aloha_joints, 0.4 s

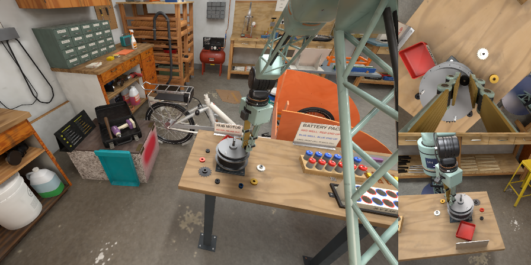R joints -19 38 100 0 43 65, 771 260 145, 0 0 -100, -72 -69 0, 23. Torso joints 148. Base. Camera 61 241 732, 74 29 -60, 36 -93 0
[-0.337, 0.664, 1.738, 0.002, 0.742, 1.139, 0.13, 0.148, 0.000, 0.000, 0.000]

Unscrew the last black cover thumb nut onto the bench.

[-0.338, 0.664, 1.737, -0.001, 0.744, 0.473, 0.01, 0.148, 0.000, 0.000, 0.000]
